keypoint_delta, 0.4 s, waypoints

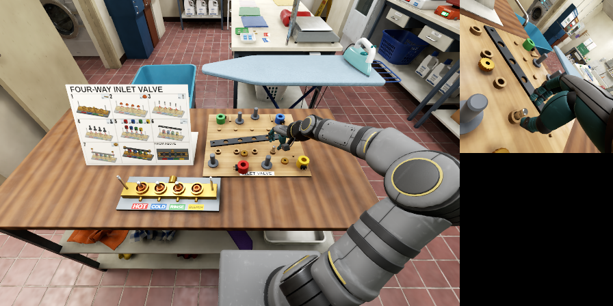R 179 556 528, -5 99 9, -44 -10 89, 32, tips 13 17 105, 20 61 105, 6 62 106. Base. Camera 1481, 0 76 65, 100 0 0

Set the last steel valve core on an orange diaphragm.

R498511499497499505502500495t500503500i500500500m500498499 B500500500
